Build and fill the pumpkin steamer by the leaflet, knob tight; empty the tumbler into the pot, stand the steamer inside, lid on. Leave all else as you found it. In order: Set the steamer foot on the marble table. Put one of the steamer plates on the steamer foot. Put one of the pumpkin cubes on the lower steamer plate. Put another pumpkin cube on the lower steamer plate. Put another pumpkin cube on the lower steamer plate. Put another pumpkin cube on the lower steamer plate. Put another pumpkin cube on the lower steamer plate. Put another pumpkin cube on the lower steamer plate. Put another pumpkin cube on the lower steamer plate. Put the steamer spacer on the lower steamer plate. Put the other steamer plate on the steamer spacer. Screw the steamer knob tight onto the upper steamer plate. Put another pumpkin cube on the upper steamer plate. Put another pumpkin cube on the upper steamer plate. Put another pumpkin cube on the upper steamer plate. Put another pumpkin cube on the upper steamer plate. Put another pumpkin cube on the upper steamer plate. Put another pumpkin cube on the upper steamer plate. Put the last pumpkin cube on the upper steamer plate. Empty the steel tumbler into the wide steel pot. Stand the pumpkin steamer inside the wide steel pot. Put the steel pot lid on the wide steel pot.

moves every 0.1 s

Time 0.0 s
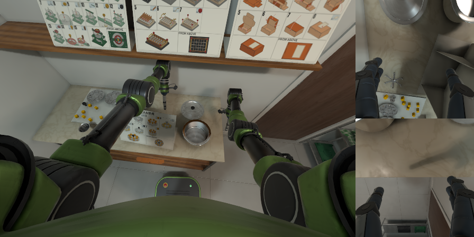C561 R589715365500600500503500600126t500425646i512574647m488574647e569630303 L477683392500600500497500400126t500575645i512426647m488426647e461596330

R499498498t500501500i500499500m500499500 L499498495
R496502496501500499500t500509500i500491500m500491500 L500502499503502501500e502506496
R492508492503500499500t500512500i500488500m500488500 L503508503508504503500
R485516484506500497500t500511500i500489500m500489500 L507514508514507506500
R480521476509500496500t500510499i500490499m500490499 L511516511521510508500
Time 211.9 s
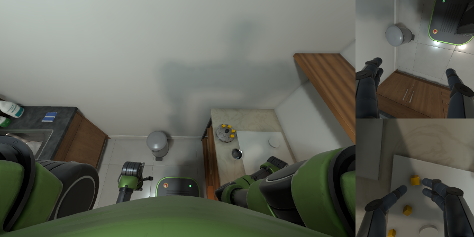C561 R634733262499600503472497596030t500476645i512523647m488523647e553656242 L441717268492596528504528404126t500575645i512426647m488426647e438636187

hold
R499505500
R499510501
R499517501
R499522501
R499521501
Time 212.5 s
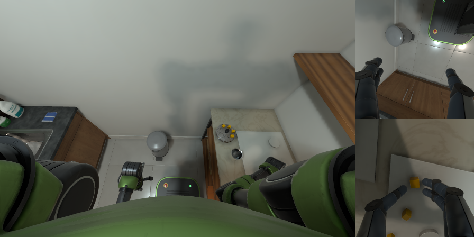C561 R634737262499600503472497596030t500476645i512523647m488523647e554656243 L441717268492596528504528404126t500575645i512426647m488426647e438636187

R499516501500501500500
R500509500
R500504500
hold
hold
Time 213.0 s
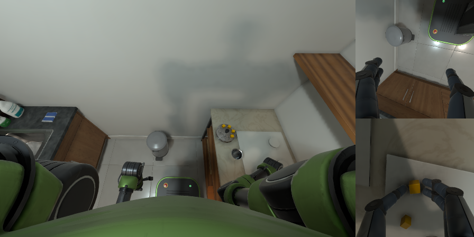C561 R633742263499600503473497596030t500476645i512523647m488523647e556656243 L441717268492596528504528404126t500575645i512426647m488426647e438636187

hold
R499499500t500505500i500494500m500495500
hold
R499498500t500505500i500494500m500495500
R500497500t500505500i500494500m500495500
R500491500t500502500i500494500m500495500
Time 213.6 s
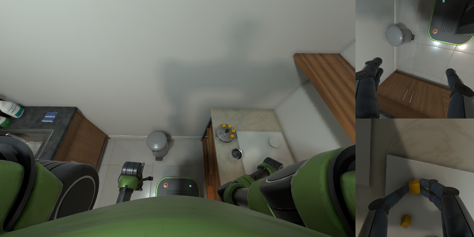C561 R633742263499600503473497596019t500481646i512517648m488518647e556656243 L441717268492596528504528404126t500575645i512426647m488426647e438636187

R500485501i500498499m500499499
R499475507500499500500t500505498i500496498m500496498
R498468516t500510496i500493497m500494497
R497468534501498500500t500512495i500491496m500492497
R496474551501497501500
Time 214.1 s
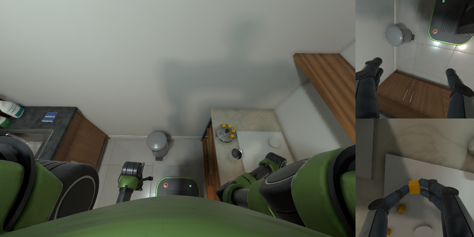C561 R633731269499600504472496596017t500482645i512516647m488517646e555656243 L441717268492596528504528404126t500575645i512426647m488426647e438636187

R493484566501496501500i500491497
R489492575502495501500m500492497
R483497578502494501500
R477498578503494501500
R471496576503493501500
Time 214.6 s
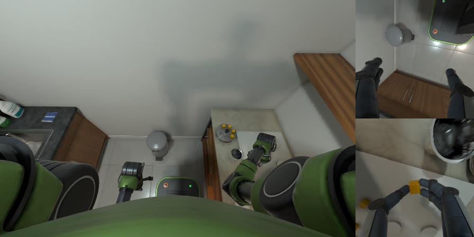C561 R627728299498600505465495593017t500483645i512517647m488517646e562655251 L441717268492596528504528404126t500575645i512426647m488426647e438636187

R466493575502493501500
R461492572502493501500
R456492569502493500500
R449495563503493500500
R444497559503493500500
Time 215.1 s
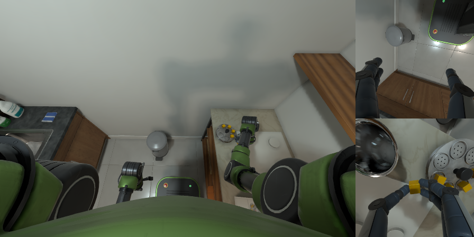C561 R610726328498600507455492589017t500483645i512517647m488517646e565653263 L441717268492596528504528404126t500575645i512426647m488426647e438636187

R440496556502493501500
R441492555500493501500
R448488552498493500500
R457487549497493500500
R468492541497494500500
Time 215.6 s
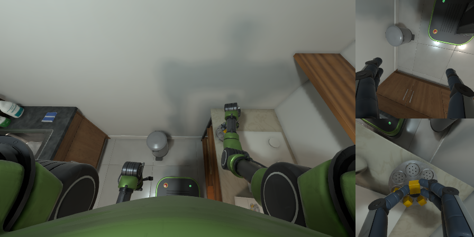C561 R591723348498600506448494585017t500483645i512517647m488517646e562648278 L441717268492596528504528404126t500575645i512426647m488426647e438636187

R478500531497496500500
R487508519
R494512510499499500500
R498510503
hold
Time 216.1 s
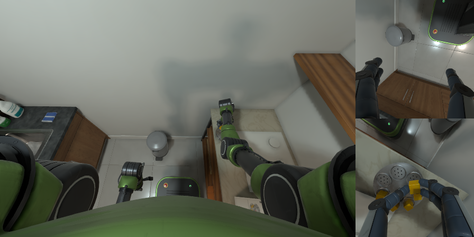C561 R585725357498600503444497583017t500483645i512517647m488517646e562643289 L441717268492596528504528404126t500575645i512426647m488426647e438636186

hold
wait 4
R500499498
hold
hold
hold
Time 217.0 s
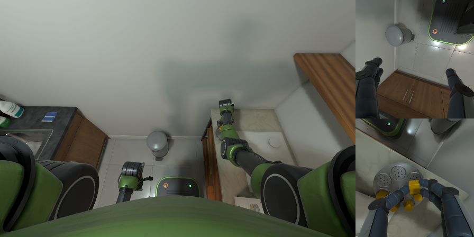C561 R585726357498600503444496583017t500483645i512517647m488517646e562643289 L441717268492596528504528404126t500575645i512426647m488426647e438636187

hold
R499507499
R499515498501499501500
R499520498
R500519498
R500512499
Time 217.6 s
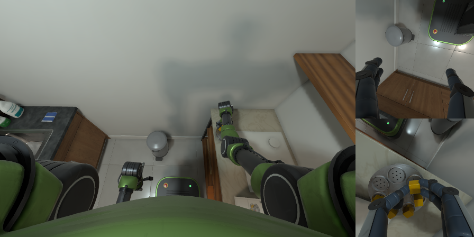C561 R585731356497600503444495582017t500483645i512517647m488517646e562642290 L441717268492596528504528404126t500575645i512426647m488426647e438636187

hold
hold
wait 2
R500500499t500505499i500495499m500496499
R500501499t500501500i500499500m500499500
Rt500498500i500501500m500501500
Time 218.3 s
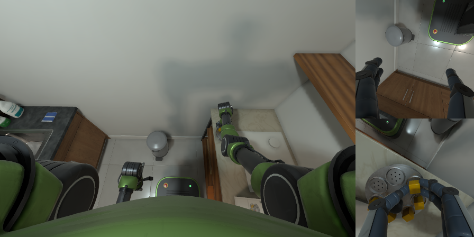C561 R585733356497600504444495583018t500482645i512517647m488517647e562641291 L441717268492596528504528404126t500575645i512426647m488426647e438636187

R500499499t500497500i500503500m500503500
R500491499t500497500i500504500m500504500
R500481498t500497500m500504500
R505472494501502500500i500504500
R512468488501504500500t500498500
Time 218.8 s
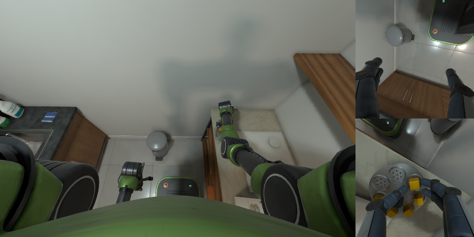C561 R585729356497600504444495583027t500478645i512521647m488522647e562643288 L441717268492596528504528404126t500575645i512426647m488426647e438636186

R526473475502509500500i500502499
R539481463503513500500
R551491451504518500500t500499500
R556498442504521501500
R557502436504523501500
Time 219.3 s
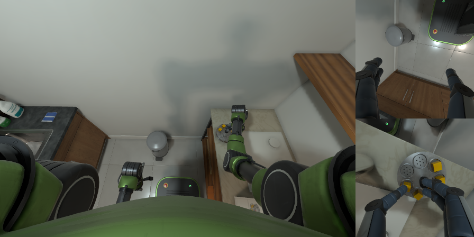C561 R601722342498600509461491591029t500476645i512523646m488523647e565650273 L441717268492596528504528404126t500575645i512426647m488426647e438636187

R554503432504524502500
R552502430503523501500
R550502429502523501500
R549502428501522501500
R548502428500522501500
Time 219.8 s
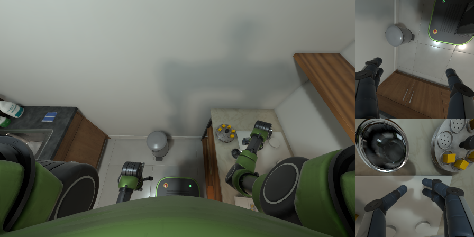C561 R621723317498599514489486598030t500476645i512523646m488523647e567654258 L441717268492596528504528404126t500575645i512426647m488426647e438636187

R549502428500523500500
R549503429500525500500
R550503430498526499500
R551503431496527500500
R552504432494526500500
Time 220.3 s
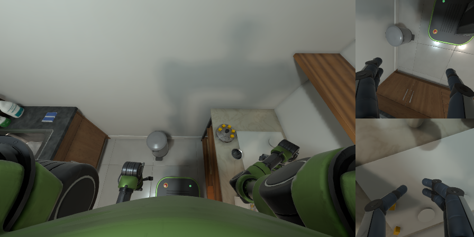C561 R643724285503599514527486595030t500476645i512523646m488523647e572654252 L441717268492596528504528404126t500575645i512426647m488426647e438636187

R550506434492524501500
R544512443492520502500
R536517454493516502500
R523520470495511502500
R512519483
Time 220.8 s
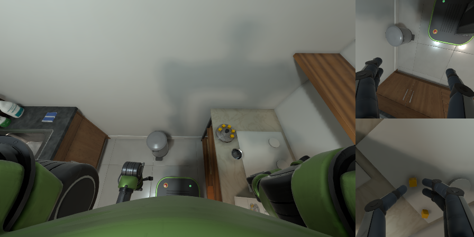C561 R660730263502600504552495585030t500476645i512523646m488523647e588649252 L441717268492596528504528404126t500575645i512426647m488426647e438636187

R504513493
hold
hold
hold
hold
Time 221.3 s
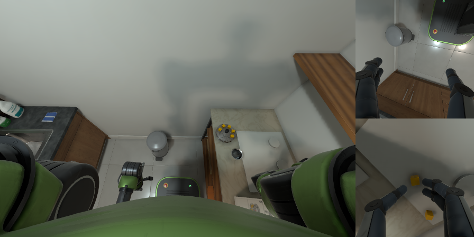C561 R661733261502600503554497584030t500476645i512523646m488523647e591647253 L441717268492596528504528404126t500575645i512426647m488426647e438636187

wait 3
R498499501
hold
hold
R499499500
hold
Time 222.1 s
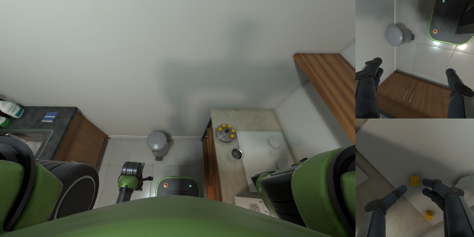C561 R661733261502600503554497584030t500476645i512523646m488523647e591647253 L441717268492596528504528404126t500575645i512426647m488426647e438636187

hold
R500504500500499500500
R500510500500498500500
R500517500500497500500 L499500500
R500521500
R500520500500498499500
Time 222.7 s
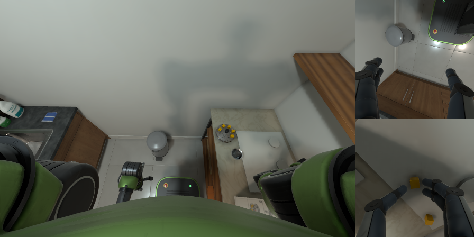C561 R661738261501600503552497585030t500476645i512523646m488523647e594646253 L441717268492596528504528404126t500575645i512426647m488426647e438636187

R500515500
R499509500
hold
hold
hold
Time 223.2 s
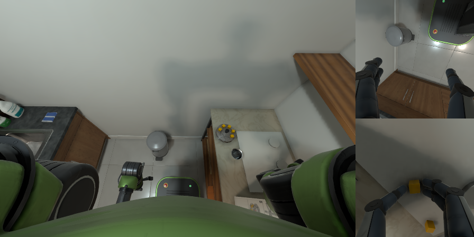C561 R661742261502600503551496586030t500476645i512523646m488523647e596645254 L441717268492596528504528404126t500575645i512426647m488426647e438636187

hold
Rt500504500i500496500m500495500
R499498500
Rt500504500i500496500m500495500
R499497500t500504500i500496500m500495500
R499491500t500504500i500496500m500495500
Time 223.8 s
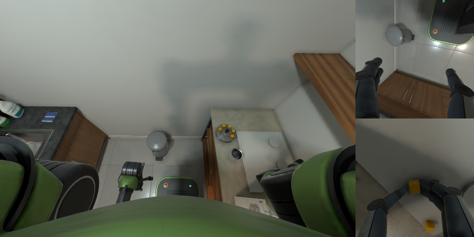C561 R661742261502600503551496586021t500480645i512520646m488518647e595645254 L441717268492596528504528404126t500575645i512426647m488426647e438636187

R498484501t500499500i500496500m500499500
R494474507500496500500t500501500i500499500m500498499
R488467516501492501500t500506498i500497499m500495498
R479465532501484501500t500511496i500495498m500493497
R471468546501477501500t500512495i500493497m500492497
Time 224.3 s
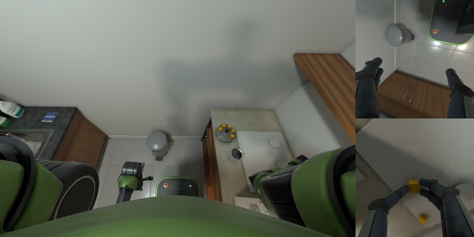C561 R659732266502600504545496589018t500481645i512517647m488516647e587649254 L441717268492596528504528404126t500575645i512426647m488426647e438636187

R462475558501471501500t500511496m500491497
R457480564500468500500i500492497
R452485566500467500500
R449488565500466499500
R446490562501466499500
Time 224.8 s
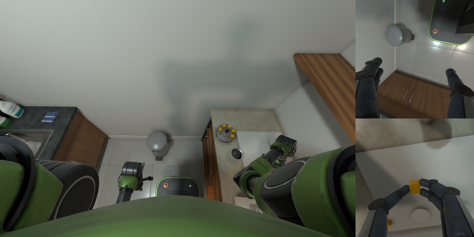C561 R642724291500600504502496600017t500482645i512517646m488516647e574653257 L441717268492596528504528404126t500575645i512426647m488426647e438636187

R444491560501466499500
R442491557500466499500
R440491556500466500500
R439492555500467500500
R439492555500468500500
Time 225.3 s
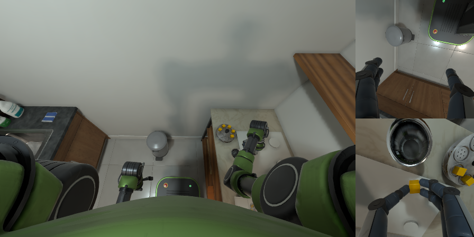C561 R619720315500600503456497590017t500482645i512517646m488516647e564654258 L441717268492596528504528404126t500575645i512426647m488426647e438636187

R439492555500468501500
R439493554500468501500
R441495552500468501500
R446500548500469501500
R456508539501473501500
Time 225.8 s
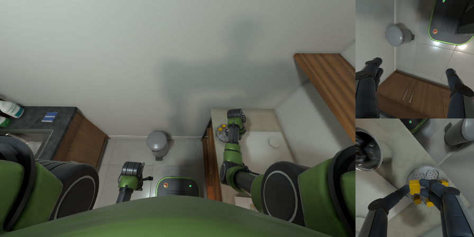C561 R594718337499600501421498561017t500482645i512517646m488516647e559653264 L441717268492596528504528404126t500575645i512426647m488426647e438636187

R467516529501478502500
R480520517501486502500
R490519509
R497513503
R499507500
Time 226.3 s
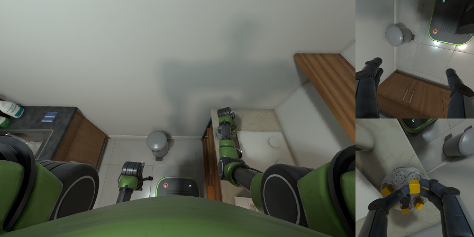C561 R586725345497600501410497544017t500482645i512517646m488516647e558652269 L441717268492596528504528404126t500575645i512426647m488426647e438636187

hold
hold
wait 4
R501499499
hold
hold
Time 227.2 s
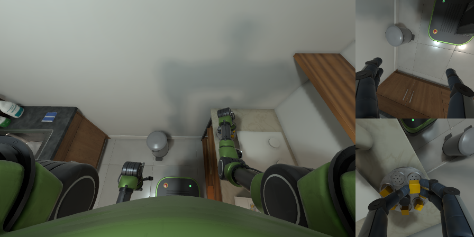C561 R586726345497600502410496544017t500482645i512517646m488516647e558652269 L441717268492596528504528404126t500575645i512426647m488426647e438636187

hold
R500508499498499503500
R500516500496499506500
R500520500496499506500
R500518500t500509497
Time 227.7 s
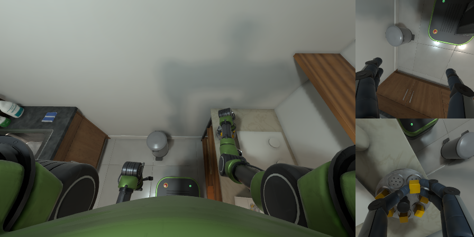C561 R586730345492600498410493543017t500482645i512517646m488516647e559651272 L441717268492596528504528404126t500575645i512426647m488426647e438636187

R500512499
R500506499
hold
hold
hold
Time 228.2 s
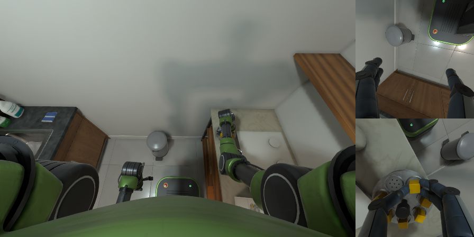C561 R586733345491600498410493543017t500482645i512517646m488516647e560650273 L441717268492596528504528404126t500575645i512426647m488426647e438636187

R500500500t500505499i500496499m500495499
Rt500499500i500499500m500499500
R500501500t500499500i500502500m500501500
R500500499t500497500i500503500m500503500
R499492499t500497500i500504500m500504500
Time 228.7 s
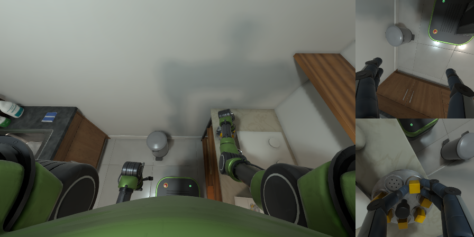C561 R586733345491600498410493543022t500480645i512520646m488518647e560650274 L441717268492596528504528404126t500575645i512426647m488426647e438636187

R500482498
R505473495500501500500m500504500
R512470488501502499500t500499500i500501500
R525474477502503499500t500499500i500501500
R538481466503505498500t500499500
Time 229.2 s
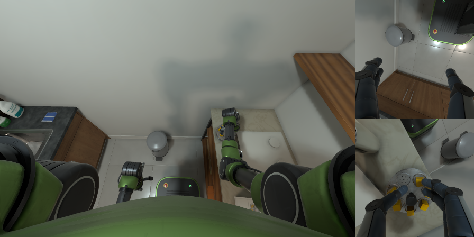C561 R591723341492600499411493545028t500477645i512522647m488523647e560652268 L441717268492596528504528404126t500575645i512426647m488426647e438636187

R550489456503507498500t500499500
R558495449503508497500
R562500445503508497500
R563501444504507496500
R563502444504507496500
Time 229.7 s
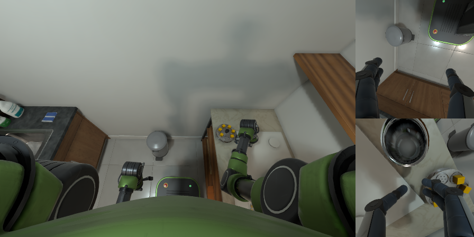C561 R615722321495600505416493554029t500476645i512523647m488523647e560655254 L441717268492596528504528404126t500575645i512426647m488426647e438636187

R562502444503508496500
R562502444503508496500
R562502444503508496500
R562502443503508495500
R562502443503508495500
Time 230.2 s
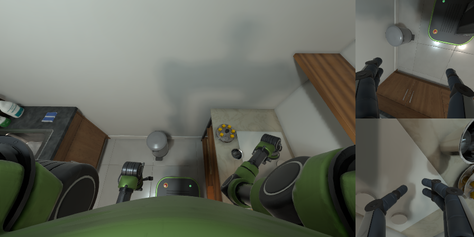C561 R638723300500600510422493562029t500476645i512523647m488523647e561656249 L441717268492596528504528404126t500575645i512426647m488426647e438636187

R562502443502508495500
R563502444502508496500
R563502444502508496500
R563502444503508496500
R563502444503508496500
